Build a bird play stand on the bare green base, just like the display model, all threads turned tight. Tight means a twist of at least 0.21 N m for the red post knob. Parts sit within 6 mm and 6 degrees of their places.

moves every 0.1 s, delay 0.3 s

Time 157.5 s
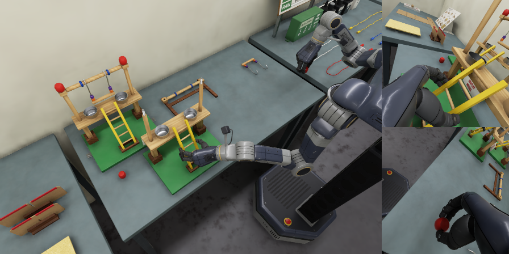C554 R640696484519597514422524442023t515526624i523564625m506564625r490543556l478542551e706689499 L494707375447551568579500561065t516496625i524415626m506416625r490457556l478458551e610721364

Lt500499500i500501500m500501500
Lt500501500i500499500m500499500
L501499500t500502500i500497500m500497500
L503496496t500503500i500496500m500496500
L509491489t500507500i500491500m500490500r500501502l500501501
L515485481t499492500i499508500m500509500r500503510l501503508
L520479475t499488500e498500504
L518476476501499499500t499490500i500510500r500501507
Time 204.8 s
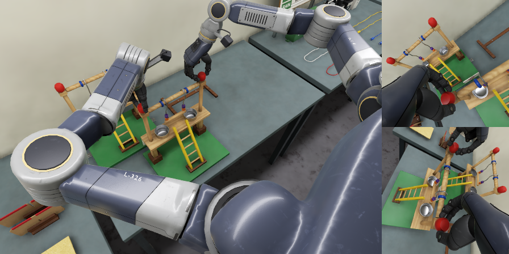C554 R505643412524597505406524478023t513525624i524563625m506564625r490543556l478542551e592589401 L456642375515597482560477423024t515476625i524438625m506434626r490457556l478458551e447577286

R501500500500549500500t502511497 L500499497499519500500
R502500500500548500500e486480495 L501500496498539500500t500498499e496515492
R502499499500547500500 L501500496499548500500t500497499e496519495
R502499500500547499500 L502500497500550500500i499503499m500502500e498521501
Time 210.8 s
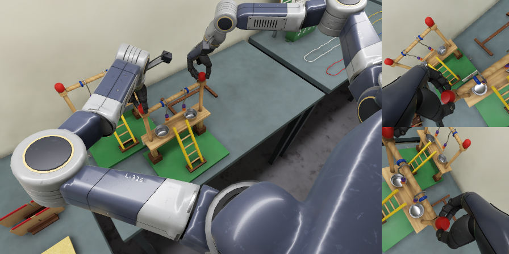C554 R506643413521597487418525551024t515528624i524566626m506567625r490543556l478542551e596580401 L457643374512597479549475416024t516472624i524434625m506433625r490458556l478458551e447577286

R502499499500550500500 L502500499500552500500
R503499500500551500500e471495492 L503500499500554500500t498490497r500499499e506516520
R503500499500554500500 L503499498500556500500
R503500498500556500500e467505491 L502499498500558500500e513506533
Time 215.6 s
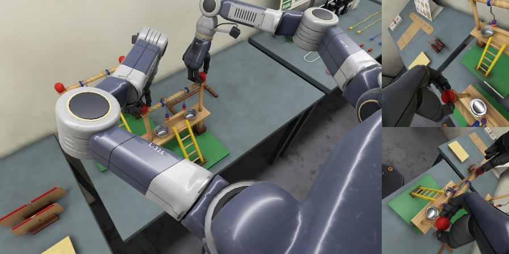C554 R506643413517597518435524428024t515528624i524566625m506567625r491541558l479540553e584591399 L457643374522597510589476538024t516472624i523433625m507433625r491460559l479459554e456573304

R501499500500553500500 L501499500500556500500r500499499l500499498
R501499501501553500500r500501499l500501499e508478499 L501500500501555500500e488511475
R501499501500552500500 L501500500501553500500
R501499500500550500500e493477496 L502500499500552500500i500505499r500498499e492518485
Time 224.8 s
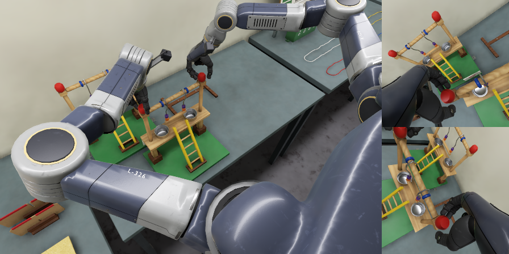C554 R506644413525597496404525515033t515523624i523572625m507571625r490540566l479539559e596583401 L457643374520597486579476443034t515478625i524429625m506429626r490460566l479461559e450573289

R501500497500444500500e469511495 L501499498500442500500e516504532
R501500497500454501500t500504500i500496500m500495500 L502500497500452500500t500494500i500505500m500506500
R501499497500476501500 L502500497499475500500
Ri500496500m500495500 Li500505500m500506500
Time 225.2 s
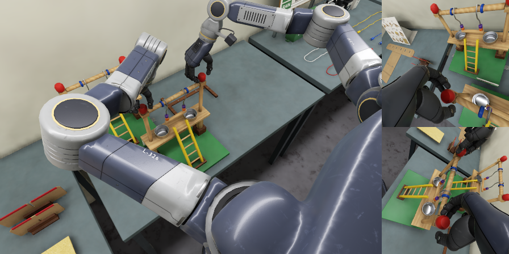C554 R506644413521597513418525448034t515523624i523572625m507571625r490540566l479539559e591589401 L457643374524597503596476511034t515478625i524429625m506428626r490460566l479461560e454571298

Rt500500501i500496500m499500500 Lt500497499i500501499m500501499
Rt500501500i501500500m500499500 Lt501493498i499502499m500503498r500499498l500499498
Rt501506499i500499500m500497499r500500499l500500499 L501499499t501489497i499504499m500504498r500500497l501500497
Rt501508498i500499499m500496499r500500497l500500497 Lm500505498l501500497
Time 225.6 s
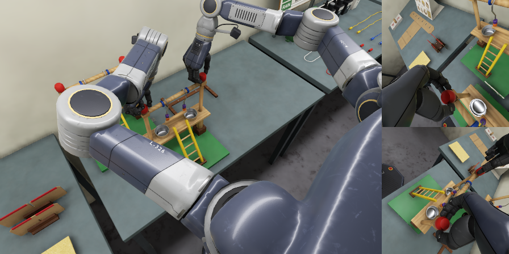C554 R506644412515597518438524425027t515525624i523568625m506567625r490540566l479539559e584591400 L457643374522597510587476543026t515474625i524433626m506433626r490460566l479461560e457573304

Rt500505499m500497499 Li500505499m500506498r500500497l501499497
R501499499t500505499i499497500m500497499r500500497 Lr500500497l501500497
Ri499497500r500500497l501501498 Lt500494499i500504499m500504499r500500497l500500498
Rt500507499i499496500m500495499l501501498 Lr500500497l500500498
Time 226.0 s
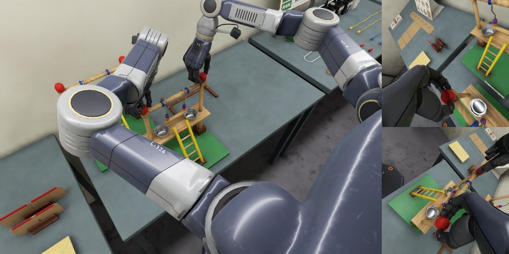C554 R506644412515597519438524425025t515527624i524568625m506567625r490540563l479539557e584591400 L457643374522597510587476542025t515473624i524433625m506433625r490460563l479461556e457573304

Ri500496499r500500497l501501498 L501499499r500500497l500499498
Rt501508498r500500497l500500498 Lr499499498
R501499499500511500500 L501499499501511500500
R501500500500533500500r500501498l500500498e516496503 L501499500501534500500l500499499e493495486
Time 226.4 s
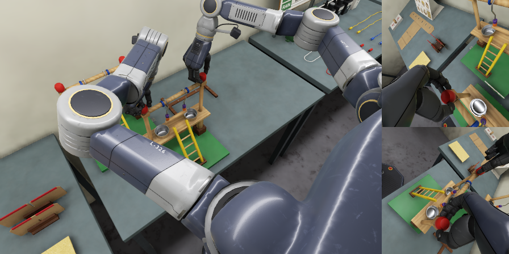C554 R506644412515597519438524425025t515527624i523567626m506566625r490540561l479540555e584591400 L457643374522597510587476542025t515473624i524433625m506433625r491460560l479460554e457573304

R501499501500549500500 L501499500500552500500t500493498r500499499
R502499500500554500500t501509498i499496499m500495498l500501498e522487503 L502499499500557500500e486500474
R502499500500554500500t501510498i499495499m500494498r499501499 L501499499500556500500t500490498i499504499m500504499r500499499
R501499500500553500500t502510498l500501499e509479499 L501499500501555500500i499505499m500505498r500499499e487509476
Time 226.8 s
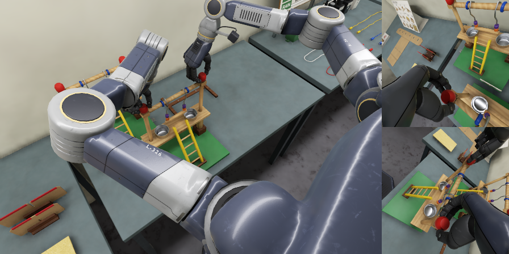C554 R506644413521597513418524449024t515527624i524567625m506566625r491541558l479540553e588590400 L457643374524597503596476511025t515473624i524433625m506433625r490459558l479459552e455571301

R501500501500552500500r499501499 L501499500501554500500l500499499
R501500500500551500500r500501499e494475496 L501499500500552500500r500499499e491517483
R502499500500550500500 L502500500500551499500
R502499500500550500500 L502500500500552499500e494525493
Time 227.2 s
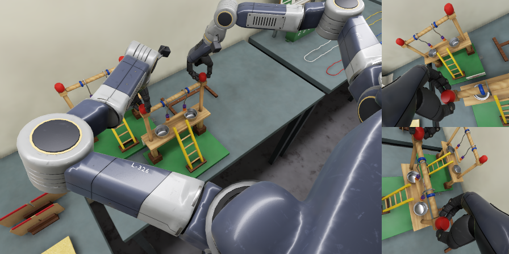C554 R506644413524597494406524524024t515527624i524567625m506566625r490542557l478541551e597583401 L457643374518597484572476435024t516473624i524433625m506433625r490458557l479459552e450573289

R502499500500550500500 L502499499501552500500
R502499499500550499500e474488492 L502499499501552500500e500523508
R503500499500551499500 L502499499500553500500
R503499499500553500500e470498492 L503499498500555500500e507516523
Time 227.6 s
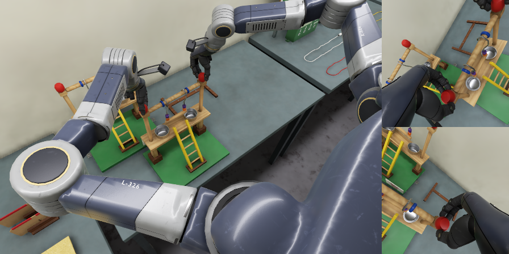C554 R506644413511597478455524586024t515527624i524567625m506566625r490543556l478542551e591572398 L457643374500597476496476403024t516473624i524433625m506433625r490458556l478458551e446584283

R503500499500555500500 L503500498500557500500
R503500498500556500500e468507491 L503499498500559501500e514506535
R503500497500556500500 L503499498500560501500t499490497m500504499
R502499497500556500500e471511490 L502499498500560500500e520497538
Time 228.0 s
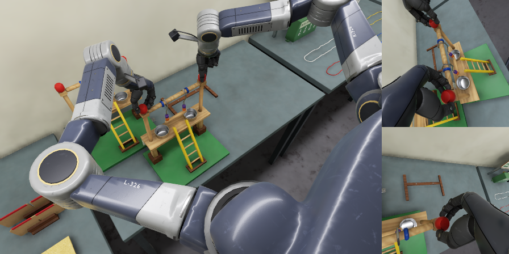C554 R506644412495597476521524595024t515527624i524567625m506566625r490543556l478542551e583569396 L456643374485597482434476429024t516473624i524433625m506433625r490458556l478458551e447590288

R502500497499557500500 L502500497500559500500
R502500498500548500500t501506498i499497499m500497499 L502499498500550501500t499494498i500503499m500503499
R502499498500526500500t500501500i500499500m500499500 L501499498499528501500t500499500i500501500m500501500
R502499499500508500500t500499500i500501500m500501500 Lt500501500i500499500m500499500
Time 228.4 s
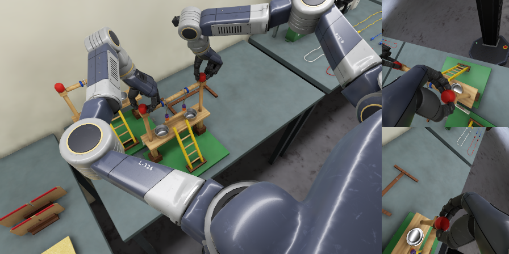C554 R506644412477597490589525537024t515527624i524567625m506566625r490543556l478542551e568574391 L457644374477597504404477517024t515473624i524433625m506433625r490458556l478458551e455591306

Rt500498500i500503500m500503500 Lt500502500i500497500m500497500
R501500499500490500500t501497500i500504500m500504500 L501499499500490501500t500503500i500496500m500496500
R501500500500468500500i500504500m500504500e508491502 L501499500500468501500e491501488
R501499501500451501500t500498500i500502500 L501500500501449501500t500502500r500501502l500501502
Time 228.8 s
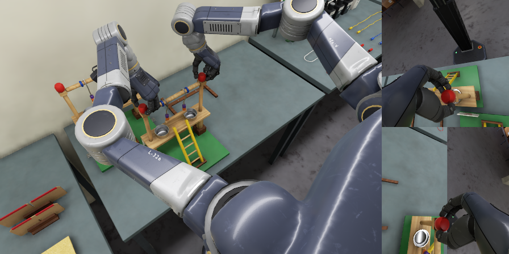C554 R506644412476597496596524515027t514525625i524567625m506566626r490543556l478542551e566576390 L457644374479597509412477541027t516475624i524432625m506432625r490458556l478458551e458590309

R500498500500444501500e521487507 L501499500501441500500r500503503l500501503e481503469
R500499500500443500500 L501499500501440500500r500502506l501502505
R500499500500444500500m500501500r500500503l500500502e525492507 L500499499500441500500r500501504l500501503e486498469
R500499500500445501500r500499504l500499503 L500499500501442500500r500500503l501502504
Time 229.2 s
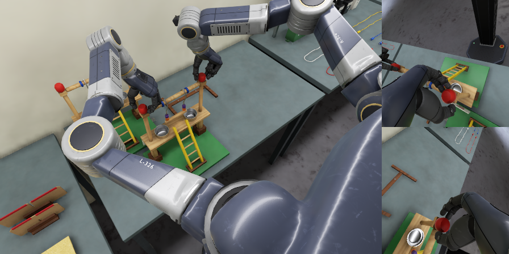C554 R506644413481597484575525561033t515522624i524571625m506571625r490543556l478542551e570573392 L457644375476597497404476489033t515477624i524429625m506429625r490458557l478458552e454591303

R500499500500446501500r500497504l501498506 L500499501501443500500r500500502e492487477
R500500499500448500500r500498505e525505508 L500499500501445500500r500500502l501501503
R500500499500450500500r500499505l500500503 L500499499501447500500r500500502l500500502
R500499499500451501500r500500504l500500502e521513507 L500500499501448500500r500500502
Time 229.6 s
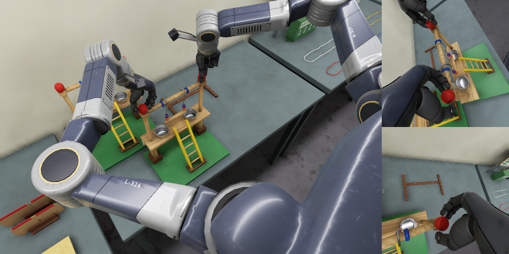C554 R506644412499597475504525597034t515522624i524571625m506572626r490542559l478541553e582569395 L456643374487597479447475419033t515477624i524429625m506429625r490460562l479461557e447590289

R500500498500451501500l500500502 L500500499500449500500r500500502
R500500498500450500500r500500502 L500499499500449500500e507478510
R501499499500450500500 L501499499500448500500
R501499499500450501500l500499501e501525504 L501499499501447500500e511483521
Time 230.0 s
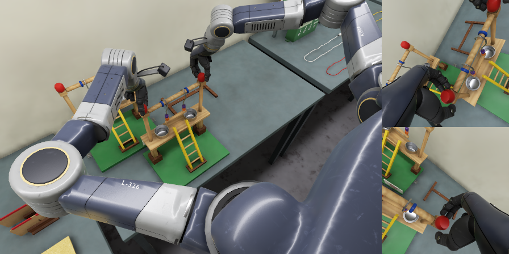C554 R506644412516597481436525573034t515522624i524571625m506572626r490540565l478540558e592572399 L457644374505597476521476405033t515477624i524429625m506429625r490460565l479461559e446581283

R501500498500448501500 L500499498501446500500
R501500497501447500500e485521500 L500499497500444500500e514494529
R501500496501446500500 L501500497500443500500e516497532
R501499497500444500500 L501499497500442500500
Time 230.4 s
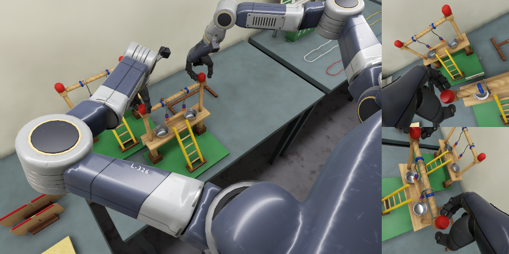C554 R506644413524597500403524499034t515522624i524571625m506572626r490540566l478539560e596585401 L457643374522597490587476457033t515477624i524429625m506429625r490460566l479461559e451571291

R502500497500450500500t500505500i500495500m500494500 L501499498500449500500t500496500i500505500m500505500e514507528
R501500497500471500500 L502500498499471500500
Rt500505500i500495500m500494500 L502500498499490500500t500496500i500505500m500505500
Rt500501500i500499500m500499500 L501499498t500499500i500503500m500501500
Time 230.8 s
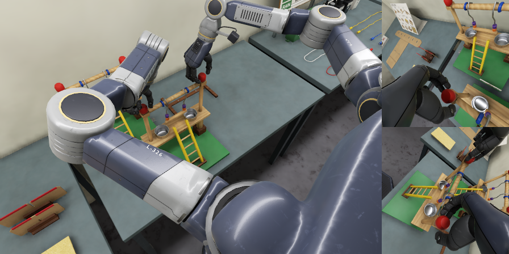C554 R506644413518597516427524436034t515522624i524571625m506572626r490540566l478539560e588590400 L457643374523597507593476527033t515477624i524429625m506429625r490460566l479461559e455571300

Rt500505499i499498500m500498499r500500499l501500499 Lt500496499m500502499
Rt501510498i499496499m500496498r500500497l501500497 Lt500492498i499503499m500504498r500500498l500500498
Rt501511497m500495497 Lt500489497i499504498m500505498r500500497l501500497
Rt501511497i499493498m500493497r500500497l501500497
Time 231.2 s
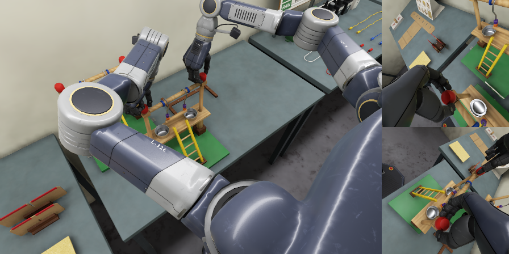C554 R506644412516597519438524425027t515525625i524567626m506567626r490540566l478539560e584591399 L457643374521597510587477543026t515475624i524434626m506433626r490460566l479461559e457572304

R501499499m500493498r500500497l501501497 Li499506499m500505499r500500497l501499497
Rr500500497 Lr500500497
Rr500500497l500500498 Ll500500498
Rr500500497l500500498 Lr500500497l500500498
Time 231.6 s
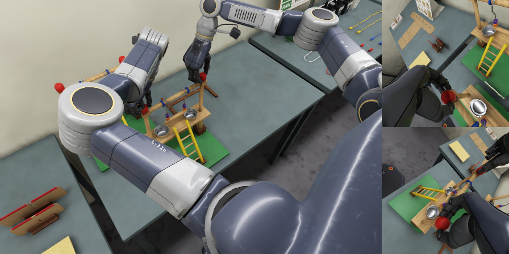C554 R506644413516597519438524425024t515527624i524567625m507566625r490540562l479539556e584591399 L457644374521597510587477543024t515473624i524434625m506433625r490460563l479461556e457572305

L501499499501501500500
R501499499500517500500e507498502 L501499499501518500500m500505498r500499497l500499498
R501499500500540500500t500511498r500501498l500501498 L501499500500542499500
R501499500501552500500e526490504 L501500500500554499500e487499476
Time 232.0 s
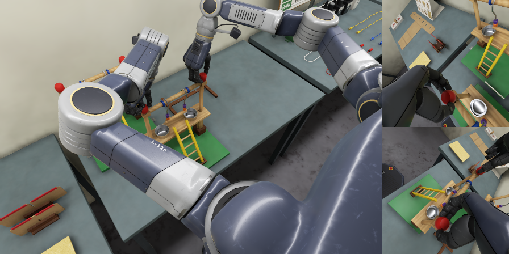C554 R506644413516597519438524425024t515527624i524566625m507566625r490540559l479539553e584591399 L457644374521597510587477543024t515473624i524435626m506434625r491460560l479460554e458572305

R501499500501554500500 L502499499500557500500t500490498r499499499l500499499
R501499500500554500500t502511497i499495499r499501499l500501499e515481500 L502499499500556500500e487506474
R501499501500553501500 L501500500501554499500
R501499501500552501500e501475497 L501500500501553499500r500499499e488516478
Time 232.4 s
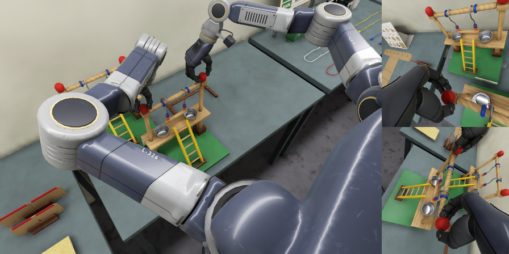C554 R506644413524597505405525482024t514527624i524566625m507566625r491540557l479540551e594587401 L457644374523597493593476474024t516474624i524435626m506434625r490459557l479459552e452571294

R501499500500550500500r500502499l500501500 L501499500500553500500
R502499500500550500500e485477494 L501499500500552500500e493522490
R502499499500550500500 L502500499500551500500
R503499500500550500500e477486493 L503500499500551500500e498525503
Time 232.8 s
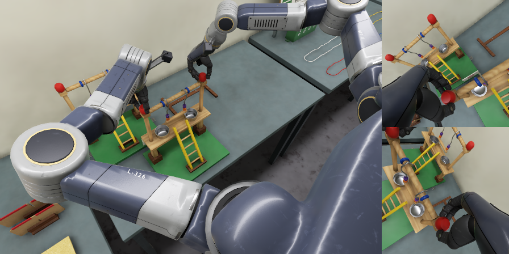C554 R506644413521597488415524546024t514527624i524566625m507566625r490541556l478541551e597579401 L457644374514597480553476419024t516474624i524435626m506434625r490458557l478458551e448574286

R503499499500550500500 L502499499500553500500
R503499499500551500500e471495492 L502499499500554500500e504530518
R503499499500553500500 L503500498500555500500
R503499499499555499500e467504491 L503500497500558500500
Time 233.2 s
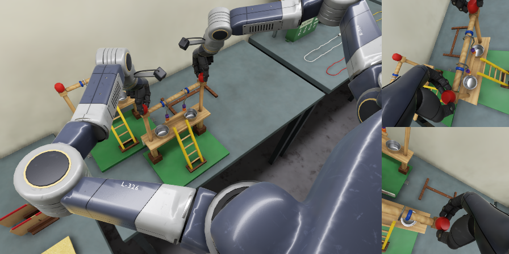C554 R507644412508597477469524592024t514527624i524566625m507566625r490543556l478542551e590570398 L457644374496597476482475405024t516473624i524435626m506434625r490458556l478458551e446584284

R503499498499557500500t503511497 L502500497500559500500
R503499498500557500500e469511491 L502500498500559500500e518494538
R502499498500556499500 L502499498500560500500
R502499497500556500500t502511498m499495499 L501499498500560501500i499505499m500504499r500499499e523492535
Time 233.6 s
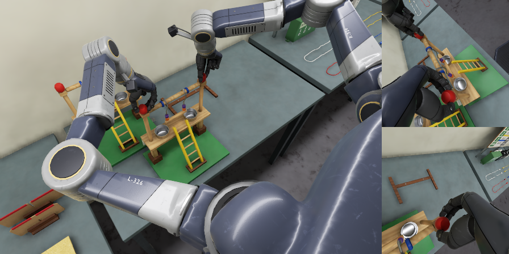C554 R506644412489597478545525586024t514527624i524566625m507566625r490543556l478542551e578569394 L457644374480597488416476451024t516473624i524435626m506434625r490458556l478458551e448593293

R502499497500542500500t501505499i500497499m500497499 L501499498500544501500t500495499i500502499m500502499r500499500
R502499498500519500500t500499500i500501500m501500500 L502499498499520501500t500501500i500499500m500500499r500501500
Rt500498500i500502500m501502500 Lt500502500i500498500m500499500r500501500
Rt500497500i500503500m500503500 L501499498t500503500i500497500m500497500
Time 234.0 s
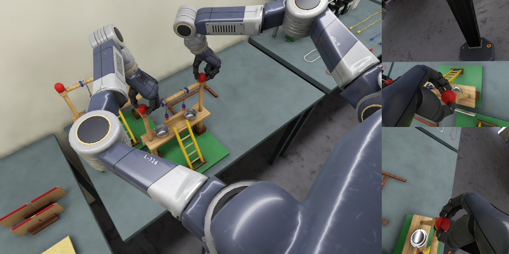C554 R506644412477597495595524520024t515527624i524566625m506566626r490543556l478542551e566575390 L457644375478597509410477536024t516473624i524435626m506434625r490458556l478458551e457591309

R501500499500485500500t500497500i500504500m500504500e501496499 L501499499501484501500t500503500i500497500m500496500
R501500501500462500500 L501500500501460501500m500497500e487504484
R501499501500447500500 L500500500500445500500t500501500i500498500r500500501
R500498500500443501500 L500499500500441499500t499500500i500498500r500501504l500501503e483503470
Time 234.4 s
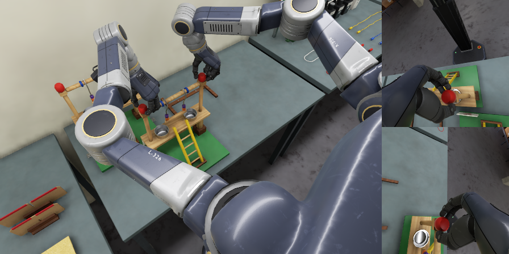C554 R506644412476597495595524518029t515524624i524569625m507568626r490543556l478542551e566576390 L457644374478597508411476538029t516476624i524432626m506432625r490459556l478458551e458590310

R500499500500444501500r500498502l500499501e525491508 L501499500501441500500m500499500
R500499500500444500500m499501500r500498506l501498505 L501499500501441501500r500501507
R500499500500445500500r500500505l500498503e526498508 L501499500501442500500l501502503e489494472
R500500500500447500500r500499503l501498506 L500499500501444500500l501502503
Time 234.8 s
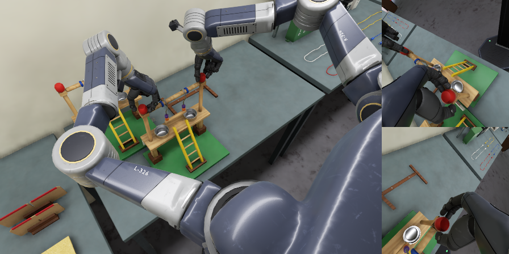C554 R506644412489597478546525585034t515522624i524571626m507571626r490542556l478542551e577569394 L456644374479597487416475452033t515478624i524429626m506429625r490459559l478459554e449591295

R500500500500449501500r500500502e525506508 L500499500501446500500r500500502l501501503e496483485
R500500499500450501500r500500502l501499504 L500500500501448500500r500500502l500500502
R500499498500450501500r500500502e520514507 L500499499500449500500l500500502e502477499
R500499498500451500500r500500502 L500499499500448500500
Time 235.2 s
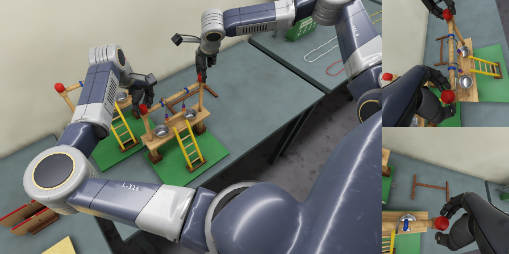C554 R506644412506597476479525595034t515522624i524571626m506572626r490541561l478539556e585569396 L457644374493597476471475408034t515478624i524429626m506429625r490460564l479461557e446589286

R500499499500451500500r500500502l500500501 L500499499501448500500l500500501e507479511
R500500498500450501500r500500502 L501499498501448500500
R501500498500449501500e500526504 L500499498500447500500e512484523
R501500498500448500500 L501499498500445500500
